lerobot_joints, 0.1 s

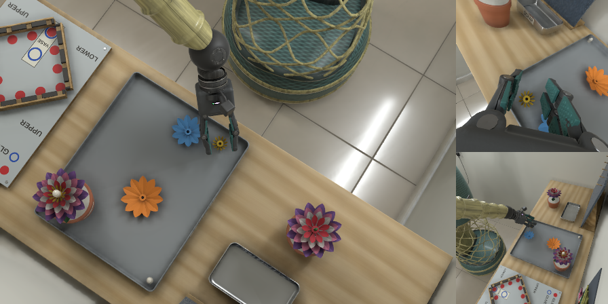R joints 130 27 31 130 -152 -34 -67, 691 -62 67, 61 31 -73, 45 -89 0, 47. Torso joints 564. Camera 985 51 1382, -20 -6 -98, -32 95 0
{"j1.pos": 130.3, "j2.pos": 26.9, "j3.pos": 31.3, "j4.pos": 129.5, "j5.pos": -151.9, "j6.pos": -34.1, "j7.pos": -67.5, "grip.pos": 42, "t1.pos": 563.9}

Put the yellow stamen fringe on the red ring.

{"j1.pos": 128.8, "j2.pos": 27.1, "j3.pos": 31.5, "j4.pos": 129.2, "j5.pos": -153.0, "j6.pos": -34.8, "j7.pos": -67.2, "grip.pos": 42, "t1.pos": 563.8}
